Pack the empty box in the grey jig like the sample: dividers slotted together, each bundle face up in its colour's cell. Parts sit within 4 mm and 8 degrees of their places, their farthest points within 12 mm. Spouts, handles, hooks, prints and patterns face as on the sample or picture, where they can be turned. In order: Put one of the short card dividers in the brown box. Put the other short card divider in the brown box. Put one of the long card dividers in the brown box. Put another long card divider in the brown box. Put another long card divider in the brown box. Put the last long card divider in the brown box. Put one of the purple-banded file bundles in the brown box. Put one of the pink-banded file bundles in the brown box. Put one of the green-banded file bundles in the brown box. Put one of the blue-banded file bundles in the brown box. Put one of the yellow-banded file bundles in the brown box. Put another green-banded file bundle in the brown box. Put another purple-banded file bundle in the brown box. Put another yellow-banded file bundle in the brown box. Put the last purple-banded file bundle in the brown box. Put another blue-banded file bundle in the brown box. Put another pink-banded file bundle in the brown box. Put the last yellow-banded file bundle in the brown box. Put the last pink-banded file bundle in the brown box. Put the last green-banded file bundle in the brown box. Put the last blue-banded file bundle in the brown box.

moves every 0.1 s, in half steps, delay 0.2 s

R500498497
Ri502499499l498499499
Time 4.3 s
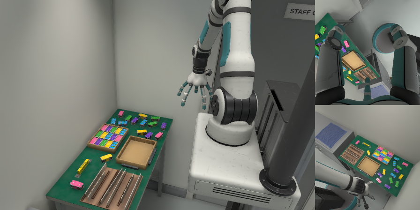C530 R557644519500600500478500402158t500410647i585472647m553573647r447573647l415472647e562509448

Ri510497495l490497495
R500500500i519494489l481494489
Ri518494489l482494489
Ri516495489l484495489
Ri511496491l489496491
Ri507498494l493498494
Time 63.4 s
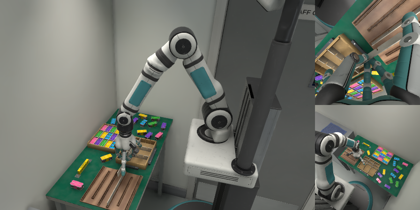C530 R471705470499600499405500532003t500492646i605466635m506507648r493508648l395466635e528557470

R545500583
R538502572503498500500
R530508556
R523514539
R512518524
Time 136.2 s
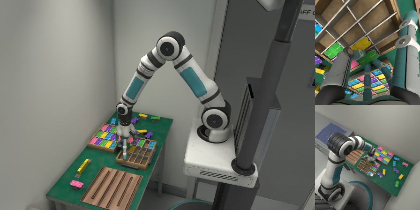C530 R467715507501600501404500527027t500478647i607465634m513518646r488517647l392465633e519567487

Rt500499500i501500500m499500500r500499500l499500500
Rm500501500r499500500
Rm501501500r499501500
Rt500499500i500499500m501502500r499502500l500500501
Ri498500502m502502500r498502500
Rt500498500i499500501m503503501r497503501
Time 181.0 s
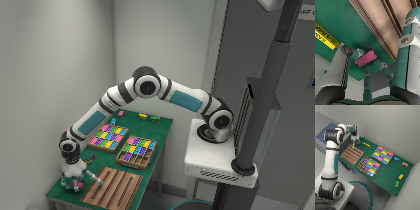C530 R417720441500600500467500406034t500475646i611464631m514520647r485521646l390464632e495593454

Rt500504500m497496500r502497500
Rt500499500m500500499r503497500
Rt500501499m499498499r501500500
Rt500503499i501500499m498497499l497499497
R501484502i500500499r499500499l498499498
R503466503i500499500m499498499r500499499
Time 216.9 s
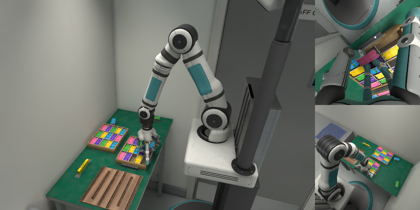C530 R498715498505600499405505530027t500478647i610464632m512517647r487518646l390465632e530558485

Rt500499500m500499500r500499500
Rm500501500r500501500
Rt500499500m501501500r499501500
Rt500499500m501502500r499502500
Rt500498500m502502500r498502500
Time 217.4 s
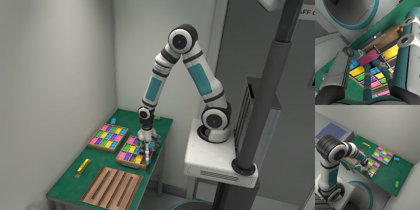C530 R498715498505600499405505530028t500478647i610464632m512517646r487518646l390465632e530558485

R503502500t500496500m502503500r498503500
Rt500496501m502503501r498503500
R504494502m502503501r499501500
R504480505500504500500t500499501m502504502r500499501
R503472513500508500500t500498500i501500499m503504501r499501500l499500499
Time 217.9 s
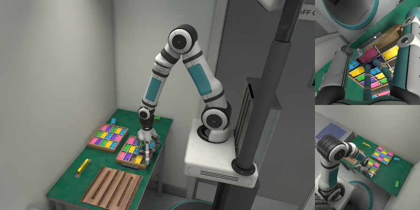C530 R498716498505600499405505530034t500474647i610464632m513518646r485521646l390465632e530559485

R507470526500512500500i502500498m502502500l498499498
R508476543500518500500l497499497
R510486560501524502500i503499497
R512494579501530502500
R514498593501534502500
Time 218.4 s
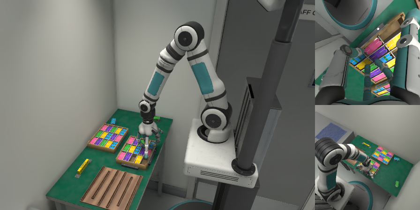C530 R499709506505600499409505541039t500472647i609464633m516522647r484522646l388464630e536556485

R516500602501538502500i504499496
R516500605501538502500
R516498605501538502500
R516498602501538502500
R516498602503538500500
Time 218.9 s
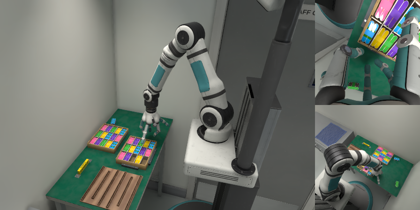C530 R502709532502600497428503569040t500472647i610464632m516522647r484522646l388464629e538558497

R516498602503538500500
R516498602503538500500
R516498602503538500500
R515498600504538502500
R515498598504536502500
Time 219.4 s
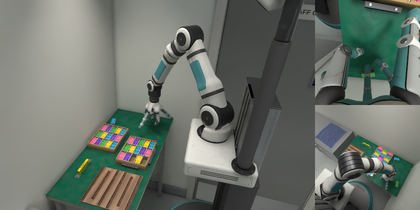C530 R506709560501600498457502590040t500472647i610464632m516522647r484522646l388464629e540564511

R513500586503532500500
R510504567503526500500
R509512550503522500500
R507522536503518500500
R504528523502514499500
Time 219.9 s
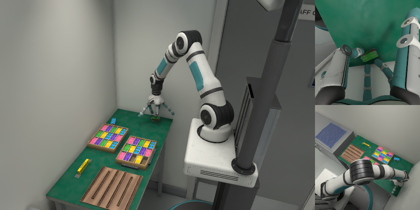C530 R508710583500600500486500599040t500472647i610464632m516522647r484522646l388464629e542572522

R502528509500512500500
R501520502501508502500
hold
hold
R500498497
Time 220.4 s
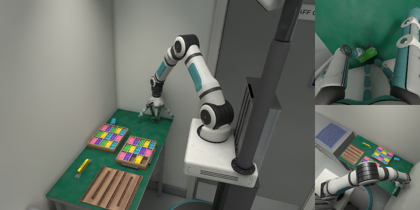C530 R509716588500600500497500600040t500472647i610464632m516522647r484522646l388464629e541578528

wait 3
R502496496
hold
R502498496
hold
hold
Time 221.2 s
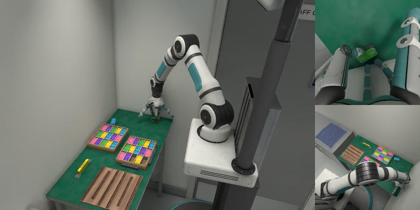C530 R509716588500600500497500600040t500472647i610464632m516522647r484522646l388464629e541578527

R504504499500502500500
R506512500t500502500i503499497m499499500
R503514500t500502499i502499498
R502510499t500502499i501500499r501499500l502501502
R502504499t500501500i503499497m499499500l500500499
Rt500501500i502499498l501500501
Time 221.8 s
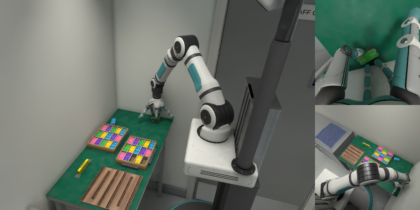C530 R509719588500600500498500600038t500474647i610464632m516522647r484522646l388464629e540579529

Ri501499498l502500502
Rt500501500i503499497m499498500r501499500l499499499
Rt500504500m497496500r502497500
Rm497496500
Rt500504500m497496500r502497500l499500499
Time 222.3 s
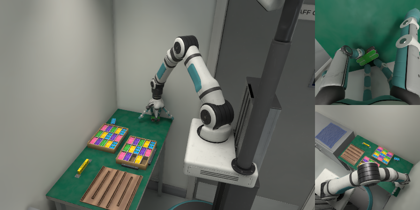C530 R509720588500600500498500600036t500475646i609464633m515521647r485521646l389464631e540580529

Rt500504500m497496500r502497500
Rt500499500m500500499r503497500
Rt500502499m499498498r501499499
Ri501500499r500500499l502501502
R500496497m499498500l503501503
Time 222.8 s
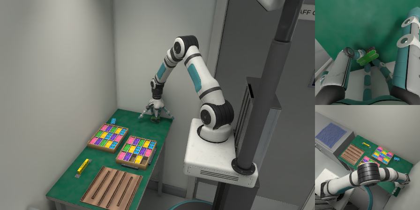C530 R509720588500600500498500600028t500478647i610464631m512518647r487518647l388463629e540579529

R500482497i500501500l504501504
R502466499i500500499r500499500
R502452496
R501446492500498500500m499497499l500500499
R496452483500494500500
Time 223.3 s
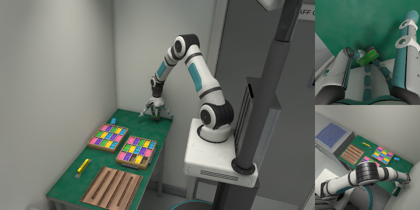C530 R509715588500600500498500600028t500479647i607466635m512517647r487519646l391464633e541577527

R492464472500488500500
R489476462500484500500
R487484451500482500500
R479492429500476500500
R473496410499470498500
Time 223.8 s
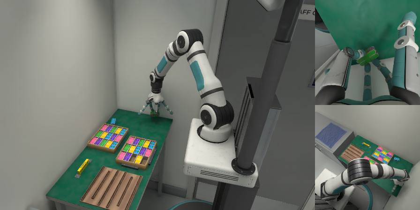C530 R507705581500600501488499599028t500478647i606466636m512517647r487518646l394466636e543570520

R469498400499466498500
R468498395500464500500
R468498395498464501500
R468498395498466501500
R467500397498466501500
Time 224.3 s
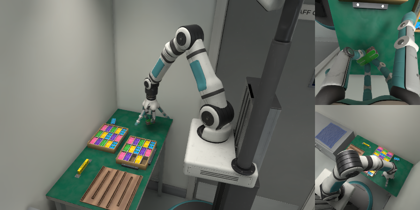C530 R499705556500600501459499591028t500478647i606466636m512517647r487518646l395466636e540563508

R467500397500464500500
R470498397500464500500
R470498397498464501500
R470498397498464501500
R467498397497464500500
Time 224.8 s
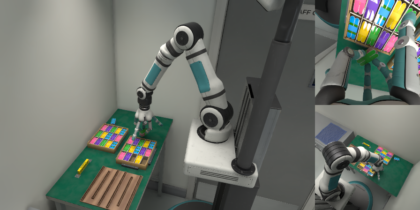C530 R491705530500600501434499575028t500478647i606466636m512517647r487518646l395466636e537558495

R467498397497464500500
R469500400498466501500
R473500410498470501500
R476502423498472501500
R480508440498478501500
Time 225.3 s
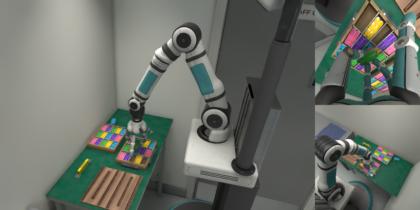C530 R483705502500600501413500549028t500478647i606466636m512517647r487518646l395466636e533556482

R488514458498484501500
R495520475497488500500
R499520490499490498500
R500512497
hold
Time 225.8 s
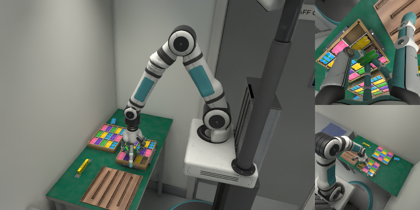C530 R478709487500600500405500530028t500478647i606466636m512517647r487518646l395466636e529558476

R501498502500500503500
hold
hold
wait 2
R504498502
R504498505
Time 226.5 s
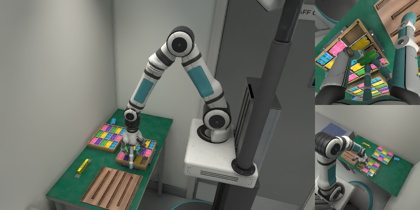C530 R478710486500600500404500529028t500478647i606466636m512517647r487518646l395466636e527559476

hold
hold
hold
R503502500497504500500
R503506500494506500500
R501510502
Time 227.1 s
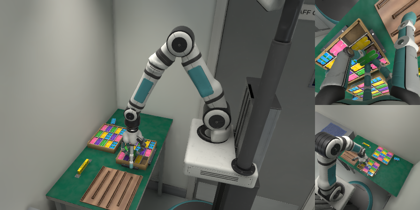C530 R478710487500600500404500529028t500478647i606466636m512517647r487518646l395466636e527559477

R501512502
R503512500
R501512502
R501514502
R501512502
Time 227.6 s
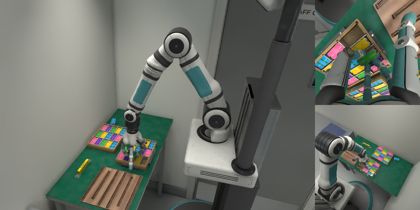C530 R478713487500600498405501531028t500478647i606466636m512517647r487518646l395466636e524560478

R503506500
hold
hold
hold
Rt500501500i502499498m500499500l498499498
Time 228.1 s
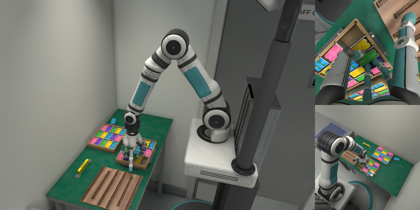C530 R478716487500600498405501531028t500478647i606466636m512517647r487518646l395466636e522562478

Rt500501500i501500500m500499500r500501500l499500500
Rt500499500m500501500
Ri501500499m501501500r499501500l499500499
Rt500498500i500500501r499501500
Rt500498500i501500500m501501500r498501500
